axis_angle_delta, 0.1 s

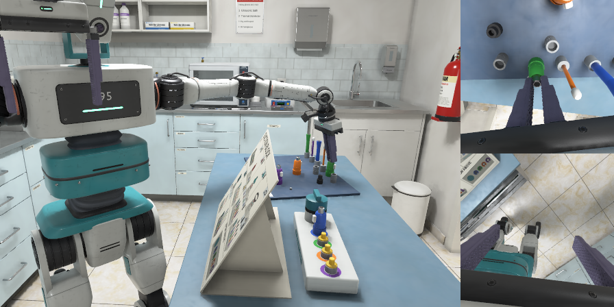R 345 -140 405, 0 0 -100, 0 -100 0, 128. L 269 837 85, 9 22 -97, -93 38 0, 14. Base. Camera 1002 -264 495, -75 59 -30, 62 79 1

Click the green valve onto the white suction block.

left position: 0.0 0.0 0.2; gripper: 0.0
base: 0.0 0.0 0.0
